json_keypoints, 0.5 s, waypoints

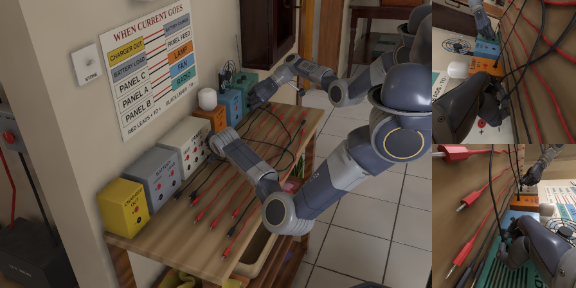R 655 -404 31, 73 0 -69, 0 100 0, 2, tips 20 34 106, 19 57 108, 6 45 63, -10 42 56, -22 42 51. L 639 -33 22, 60 -3 -80, -14 98 -14, 1, tips 17 -34 108, 19 -55 109, 7 -44 63, -10 -41 57, -21 -41 51. Base. Camera 61 919 757, 43 -74 -52, -88 -46 -7
{"right": {"points": [567.5, -403.9, 113.2, 654.9, -414.4, 30.9, 654.9, -392.7, 31.0], "thumb": [20.3, 34.1, 106.1], "index": [18.5, 56.7, 107.6], "middle": [6.5, 45.0, 62.7], "ring": [-10.4, 42.4, 56.1], "little": [-21.9, 41.6, 51.0]}, "left": {"points": [566.8, -29.3, 118.1, 637.2, -22.7, 20.5, 640.0, -43.2, 23.5], "thumb": [16.8, -33.8, 107.6], "index": [18.9, -55.5, 108.7], "middle": [6.7, -44.2, 63.0], "ring": [-9.5, -41.0, 56.8], "little": [-21.5, -40.8, 51.2]}, "base": [0.0, 0.0, 0.000]}

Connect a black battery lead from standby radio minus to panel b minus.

{"right": {"points": [571.2, -403.7, 112.5, 658.8, -414.0, 30.5, 658.9, -393.2, 30.5], "thumb": [19.3, 53.1, 94.1], "index": [22.6, 38.0, 94.1], "middle": [6.5, 45.0, 62.6], "ring": [-10.6, 42.6, 55.8], "little": [-21.4, 41.4, 51.4]}, "left": {"points": [564.9, -28.9, 124.0, 635.4, -21.7, 26.6, 638.2, -42.3, 29.4], "thumb": [18.8, -45.8, 100.7], "index": [20.8, -44.4, 101.7], "middle": [6.7, -44.6, 62.4], "ring": [-10.1, -43.8, 55.1], "little": [-21.0, -40.6, 51.6]}, "base": [0.0, -0.5, 0.000]}
